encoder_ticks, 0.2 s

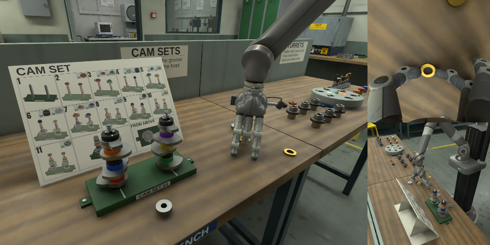R joints 44 37 39 120 -49 43 -110, 510 -75 9, -1 2 -100, -51 86 2, 29, tips 0 -29 158, 30 108 169, 0 24 160, -30 109 169. Torso joints 769. Camera 206 516 362, 65 -63 -43, -68 -73 3
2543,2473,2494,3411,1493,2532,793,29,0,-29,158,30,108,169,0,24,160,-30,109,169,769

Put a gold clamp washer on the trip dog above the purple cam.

2544,2449,2508,3419,1505,2544,793,15,0,-21,155,30,100,174,0,12,155,-30,100,174,769
